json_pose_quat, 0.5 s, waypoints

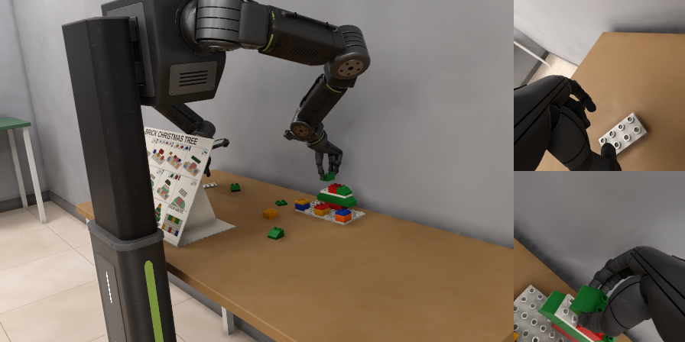R 525 -30 109, 1 -1 -100, 100 6 1, 26, tips 12 17 105, 20 56 105, 5 56 106, -9 36 47, -18 35 43. L 407 483 44, -1 -1 -100, -34 -94 1, 28, tips 13 -12 91, 13 -68 91, 5 -37 62, -8 -34 56, -18 -33 51. Base. Camera -491 -1044 506, 58 78 -25, 79 -61 -8
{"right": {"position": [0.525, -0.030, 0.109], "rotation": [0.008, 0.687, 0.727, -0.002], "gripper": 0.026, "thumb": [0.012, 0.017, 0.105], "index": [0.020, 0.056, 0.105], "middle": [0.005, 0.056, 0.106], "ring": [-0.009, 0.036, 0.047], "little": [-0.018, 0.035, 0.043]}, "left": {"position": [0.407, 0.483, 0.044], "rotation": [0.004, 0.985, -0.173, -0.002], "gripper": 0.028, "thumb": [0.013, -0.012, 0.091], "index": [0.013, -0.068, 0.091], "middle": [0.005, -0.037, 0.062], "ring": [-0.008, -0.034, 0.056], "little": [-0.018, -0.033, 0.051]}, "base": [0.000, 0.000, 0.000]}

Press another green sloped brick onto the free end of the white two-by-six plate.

{"right": {"position": [0.525, -0.028, 0.103], "rotation": [0.008, 0.686, 0.728, 0.002], "gripper": 0.011, "thumb": [0.014, 0.044, 0.096], "index": [0.018, 0.043, 0.101], "middle": [0.004, 0.042, 0.100], "ring": [-0.008, 0.035, 0.048], "little": [-0.018, 0.034, 0.043]}, "left": {"position": [0.407, 0.482, 0.044], "rotation": [0.004, 0.985, -0.175, -0.002], "index": [0.013, -0.067, 0.092], "little": [-0.018, -0.033, 0.050]}, "base": [0.000, 0.000, 0.001]}
